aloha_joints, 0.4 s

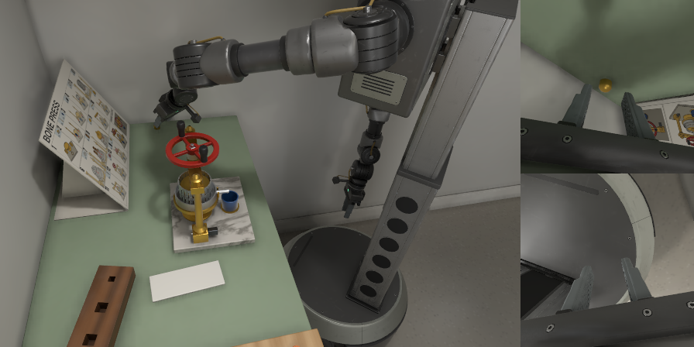R joints 5 7 -116 25 6 -5 -93, 82 -174 397, 3 24 -97, 47 -86 -19, 40. L joints 73 18 -110 62 -31 -25 -56, 717 177 809, 57 -6 -82, 10 99 0, 42. Torso joints 798. Base. Camera -90 1000 1572, 34 -67 -66, -87 -49 6
[1.271, 0.310, -1.924, 1.090, -0.550, -0.439, -0.983, 0.38, 0.083, 0.127, -2.028, 0.435, 0.112, -0.083, -1.625, 0.36, 0.798, 0.000, 0.000, 0.000]

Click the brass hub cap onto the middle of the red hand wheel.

[1.246, 0.264, -1.933, 0.968, -0.507, -0.375, -1.029, 0.38, 0.083, 0.127, -2.028, 0.435, 0.112, -0.083, -1.625, 0.36, 0.798, 0.000, 0.000, 0.000]
